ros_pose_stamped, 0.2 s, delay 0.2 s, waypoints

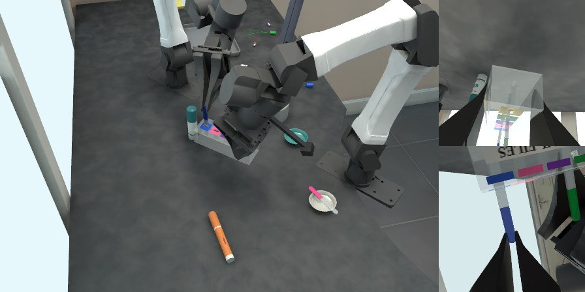R 265 3 189, 86 41 -31, -42 91 2, 9. L 246 97 108, 3 -55 -84, 98 17 -8, 50. Camera 800 495 768, -55 -47 -69, -64 77 -1
right_pose: {position: {x: 0.2648, y: 0.0029, z: 0.1888}, orientation: {x: -0.171, y: 0.792, z: 0.135, w: 0.570}}
right_gripper: {position: 0.0088}
left_pose: {position: {x: 0.2464, y: 0.0974, z: 0.1084}, orientation: {x: 0.609, y: 0.740, z: -0.210, w: 0.193}}
left_gripper: {position: 0.0498}

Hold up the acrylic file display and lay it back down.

right_pose: {position: {x: 0.2647, y: 0.0026, z: 0.1878}, orientation: {x: -0.175, y: 0.794, z: 0.132, w: 0.567}}
right_gripper: {position: 0.0000}
left_pose: {position: {x: 0.2462, y: 0.0971, z: 0.1079}, orientation: {x: 0.609, y: 0.738, z: -0.213, w: 0.195}}
left_gripper: {position: 0.0397}
